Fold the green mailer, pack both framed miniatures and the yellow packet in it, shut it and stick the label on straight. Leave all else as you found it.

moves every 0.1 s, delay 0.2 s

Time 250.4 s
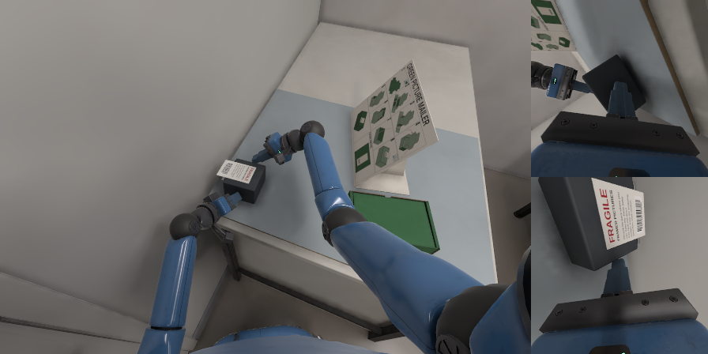C554 R490670394423563508441424526000e544630310 L478676361549550571428570500000e443654240

R527502474494492503500 L535491493
R527504474495493501500 L537495492503499499500
R528503473 L539496492
R529503472 L540496490502500499500
R529502471496495501500 L541496490
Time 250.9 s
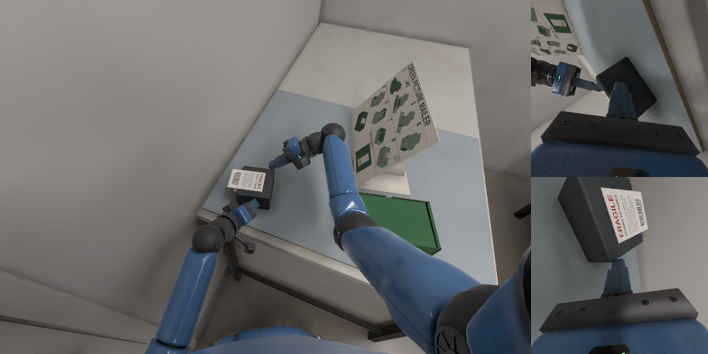C554 R506670387421562499440424524000e551633308 L493674353547548574429570500000e442653234

R529502472 L541497490501500500500
R528503472497495501500 L540497491
R527503473497495501500 L539497492501500499500
R525503474496495501500 L538498492501500499500
R520503477496495501500 L532498495
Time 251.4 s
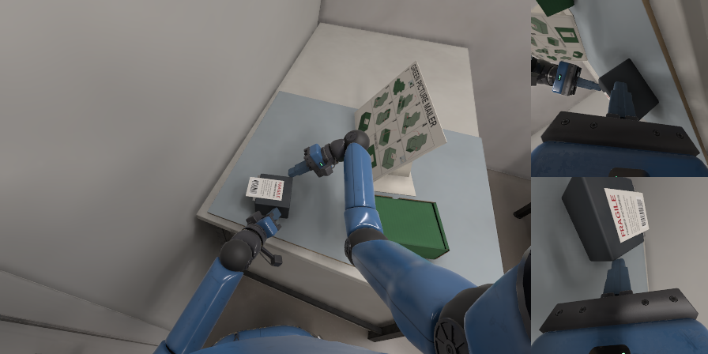C553 R521670378421562498440423522000e557638301 L510674344546548575429570499000e440653233

R513504480 L525499499501500500500
R506510484 L516505503
R501516487 L511512506
R499517488 L508516507499502500500
R499515488 L507519507
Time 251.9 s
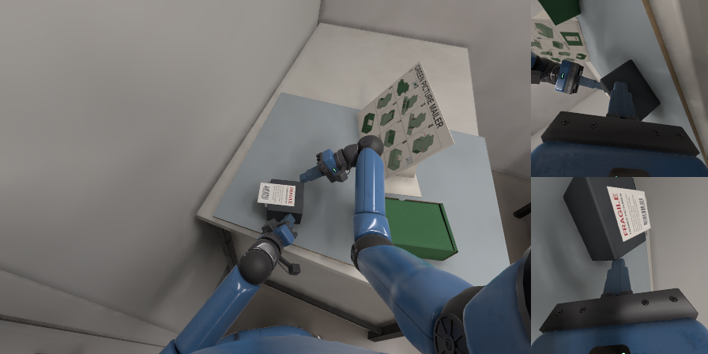C553 R529672374421561497440423522000e560640298 L519674340545546577429571499000e440654235

R499513489 L506518508
R499511491496496501500 L506516508
R500508496 L504516503
R502503503 L502512497
R505495511 L499498490
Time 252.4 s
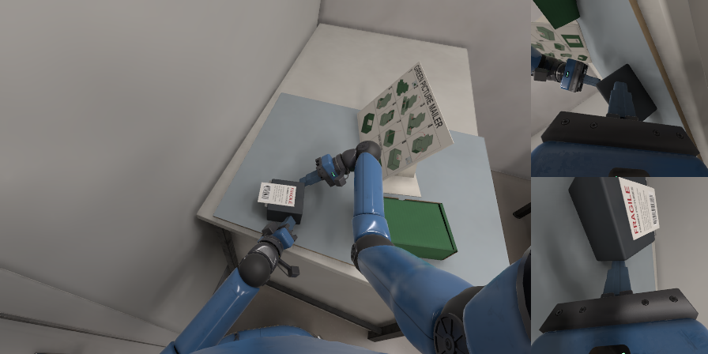C553 R530677374421561496440423522000e560640299 L519677340546544577430571501000e440654235

R506485517 L495487483
R505477515501500499500 L493478483
R504472512501502499500 L494473485
R503473511501502499500 L496473488
R503477510501501499500 L497477491
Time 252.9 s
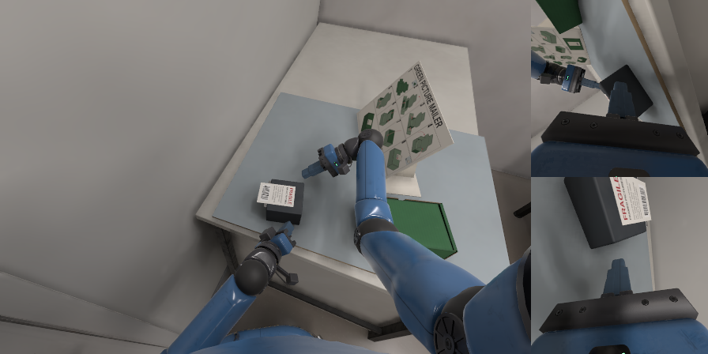C553 R532670380421561494439424522000e561634305 L517673333546547576429570499000e436653231

R503487506 L499486496
R501496502 L500496499
hold
hold
hold
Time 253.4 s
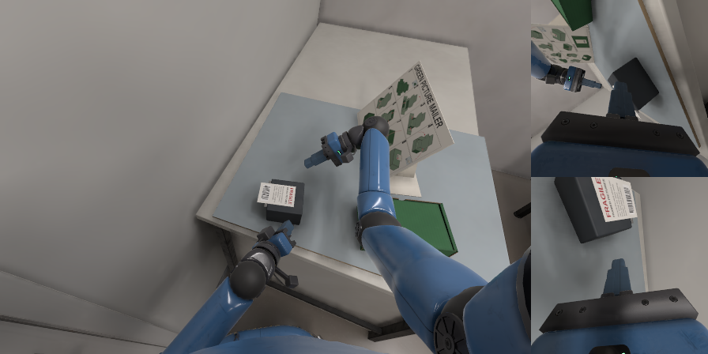C553 R533663383422562495439424522000e562632308 L516665330546547575429570499000e434653230

hold
R500498500 L500498500
R501493500e500493499 L500492500e500493500
R500485500e500485499 L500484500e500484500
R500478499e500480499 L500478500e500479501
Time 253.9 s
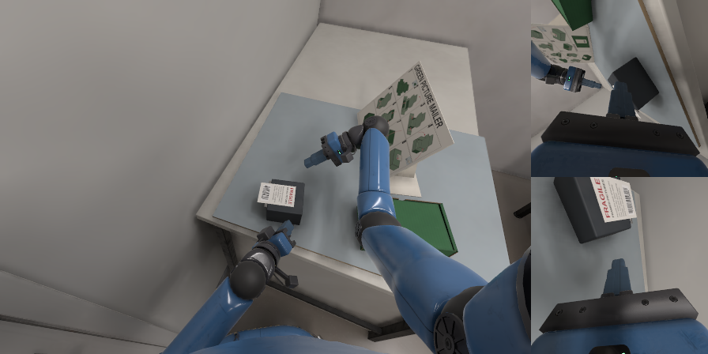C553 R533662383422562495439424522000e562632308 L516664330546547575429570499000e434653230

R500473499e500480499 L500474499e501479501
R500476500e500480500 L500476499e501480501
R500480500e500481500 L500480500e500480500
R500481500e500481499 L500480501e500480500
R500481500e500481499 L500481500e500480500
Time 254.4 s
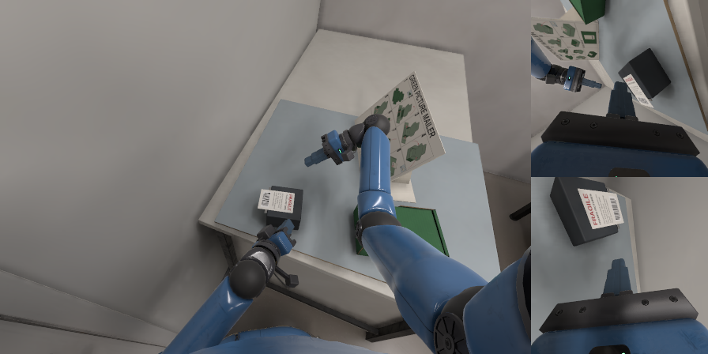C553 R533661383422562495439424522000e562633308 L516663330546547576429570499000e434654230

R500481500e500481499 L500481500e500480500
R500480500e500481499 L500481499e500480500
R500483500e500481499 L500483500e500480500
R500490500e500484499 L500490500e499483499
hold
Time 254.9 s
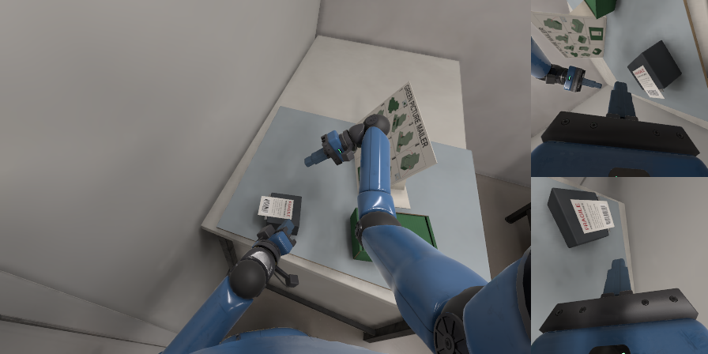C553 R533661383422562495439424522000e562633308 L516663330546547576429570499000e434654230

hold
R500500500 L500500500
hold
hold
L493504510493506503540
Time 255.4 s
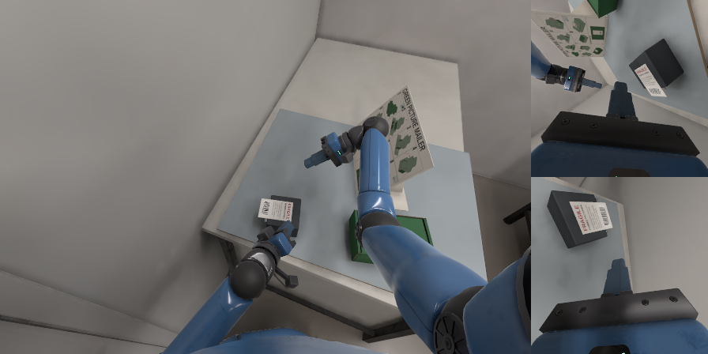C553 R533663383422562495439424522000e562632308 L516665330546547576429570499000e434653230

L487507520487512506540
L484508527484516507540
L482510530481519508540
L480510532480521509540
L479510531480521510540
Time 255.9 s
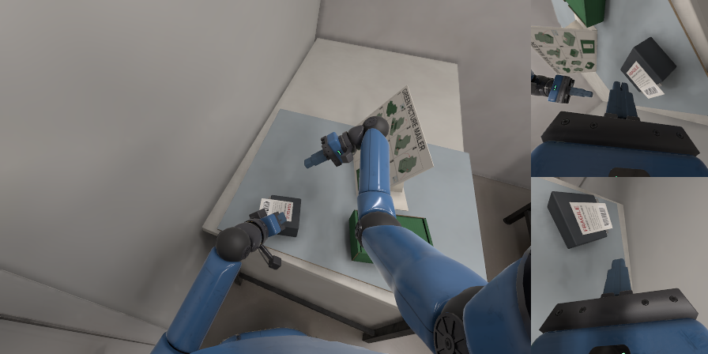C553 R533662384422562495439424522000e562632309 L510668340553564555423564500009e442654237

L478509530480521510529
L477508529480521509500
L479508524483517508500
L484509518487513507500
L490514510492508505500
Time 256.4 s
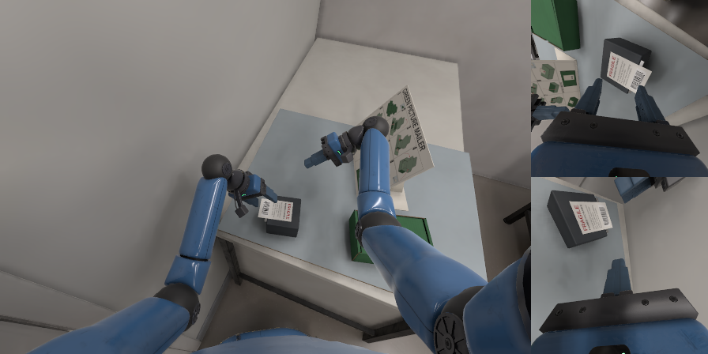C553 R533663383422562495439424522000e562632308 L499673356553585506415552511059e451646274

L496521504497503502500
L499519500
hold
hold
hold
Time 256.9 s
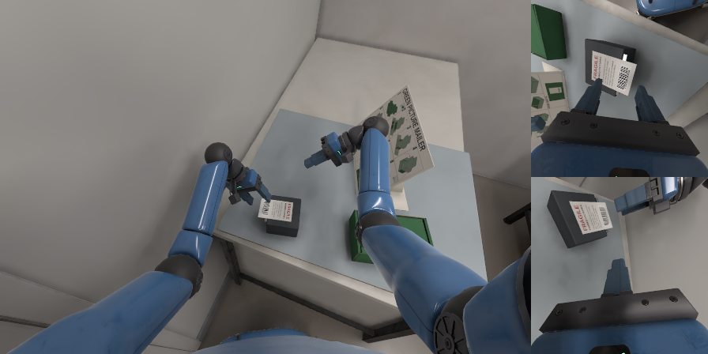C553 R533663383422562495439424522000e562632308 L495682361548587492414549515059e452639287

L502503499
L509517497
L516531495
L516530496
L512521497500500500500
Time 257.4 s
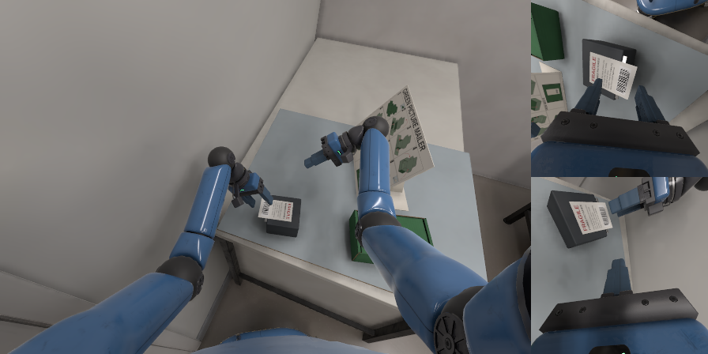C553 R533663383422562495439424522000e562632308 L498687360548587492414548515059e453639286

L509508499
L506497499500500500490
L503489499
L501487499500500500464
L498491500
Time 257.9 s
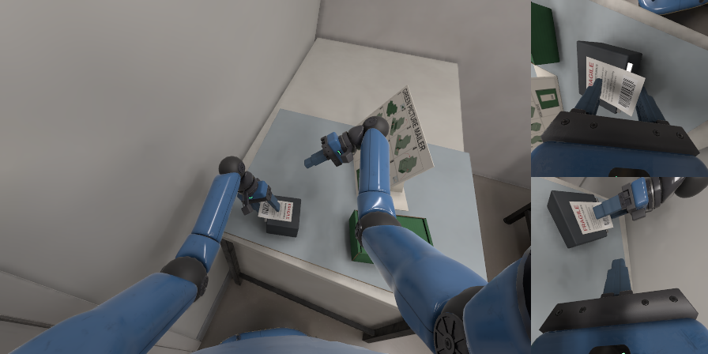C553 R533663383422562495439424522000e562632308 L503693359548588492414548515059e455639286

L495496501
L496499501
hold
hold
L499500499500500500477
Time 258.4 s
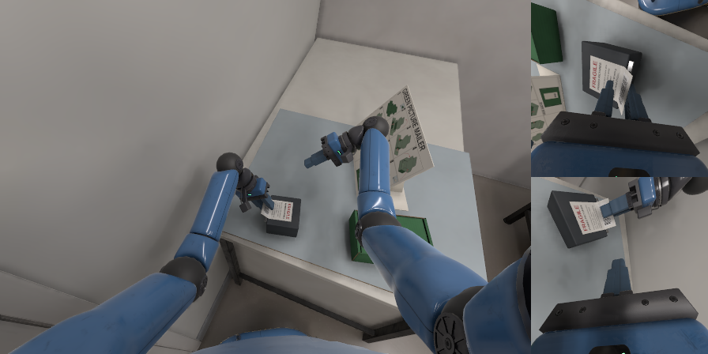C553 R533663383422562495439424522000e562632308 L502690359548588492414548515023e454639286

hold
hold
hold
hold
hold
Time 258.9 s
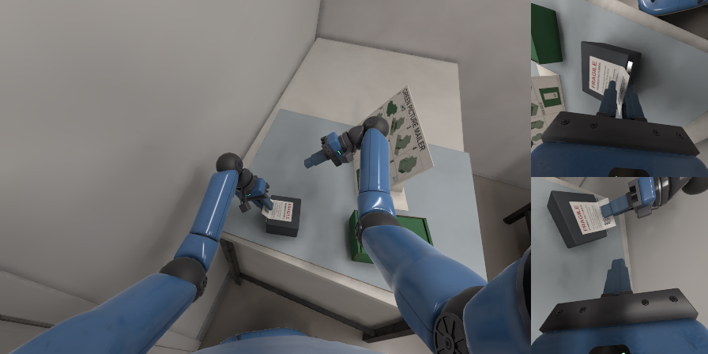C553 R533663383422562495439424522000e562632308 L501690359548588492414548515008e454639286

L501497500
L501494500
L500487500
L500480500
L499475500
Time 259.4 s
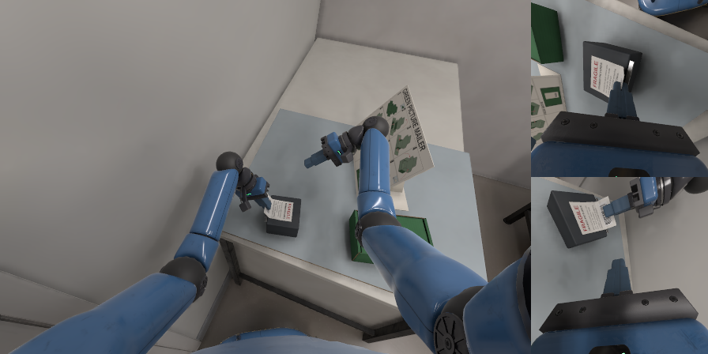C553 R533663383422562495439424522000e562632308 L502688359548588492414548515000e454639286

L499471500
L499470500
L501472500
L501480500
L501490500
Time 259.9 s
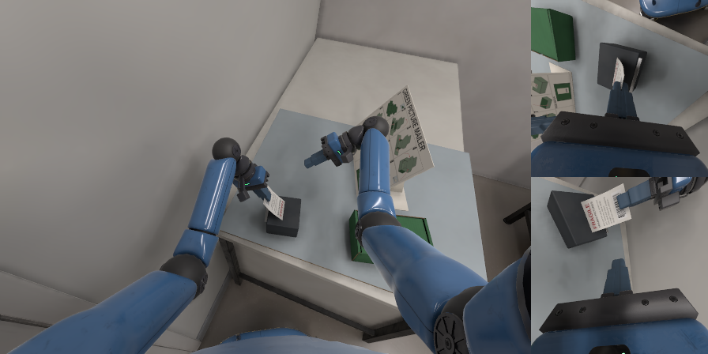C553 R533663383422562495439424522000e562632308 L501674359548588492414548515000e455638287

hold
hold
hold
R501501495513495498500 L501487499501501500500
R502503491525490496500 L502476499503503502500
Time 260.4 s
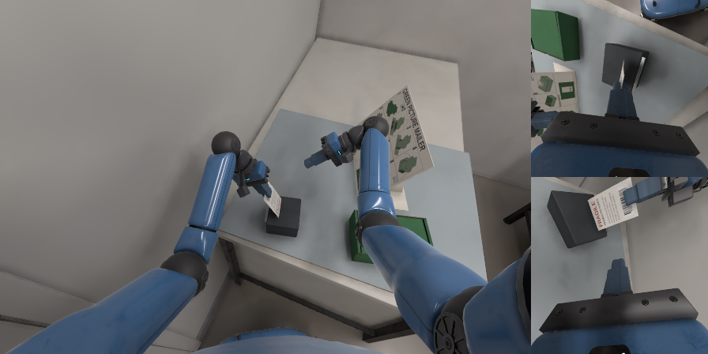C553 R533663383422562495439424522000e562632308 L502670359548588492414548515000e455637288

R503503488529489495500 L503476500508510505500
R503502488530489495500 L505482500514516508500
R503503489529488495500 L507484500518519510500
R502503489529488495500 L507485501519519510500
R502502490529488494500 L507486502518519510500
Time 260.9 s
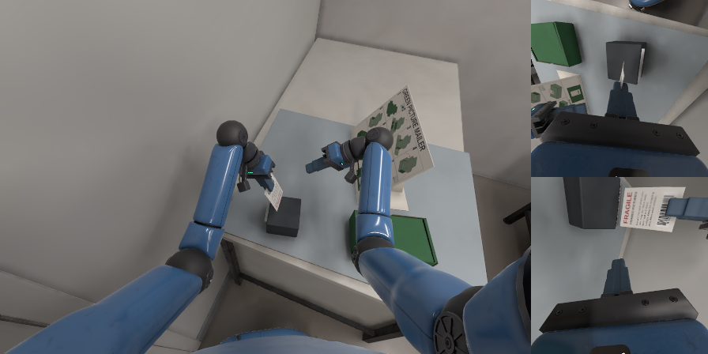C553 R534664378427567512432430475000e560640297 L503660359539592499415537537000e458636290

R502502490528488493500 L507485502517519510500
R503503490527487490500 L507484501516520510500
R503503489526488488500 L507484501516520511500
R503502489526488487500 L508484501515520511500
R503502489527488487500 L508484501514520511500
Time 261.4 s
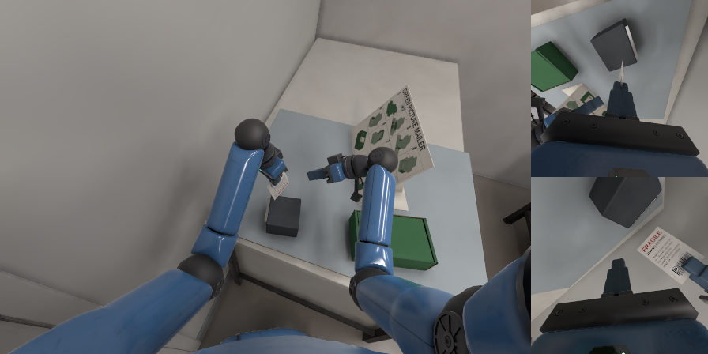C553 R535666373432567531436467431000e557648281 L507652360524595518432503573000e464636287

R502502490527488488500 L508484501514520511500
R502502489526488487500 L508485501514518510500
R503502489525488485500 L505491501509511506500
R503502490524489483500
R503502490523489481500
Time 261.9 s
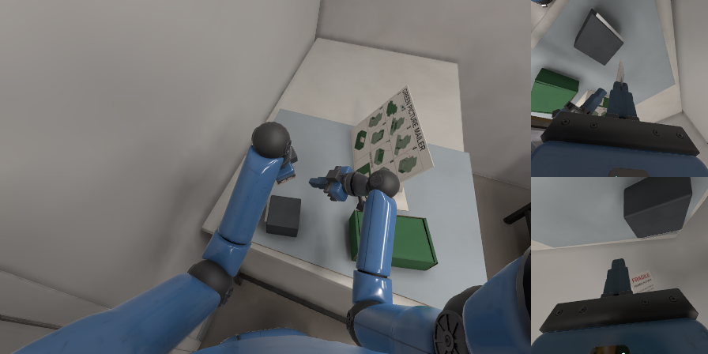C553 R537667367440563549452521415000e553652266 L511643361516592537464471589000e469637284

R503502490522489480500
R503501489523490480500
R503501489523490480500
R503501489523490480500 L500499499
R503501490521490482500
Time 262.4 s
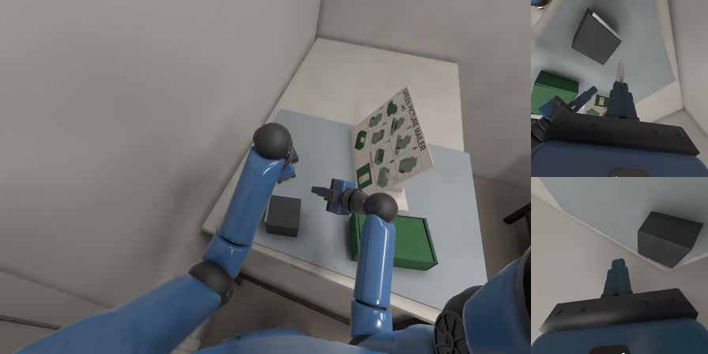C553 R539668361451558565486568428000e550654250 L512643361516591537465470589000e469637283

R502500494513494489500
R500500498
hold
hold
hold
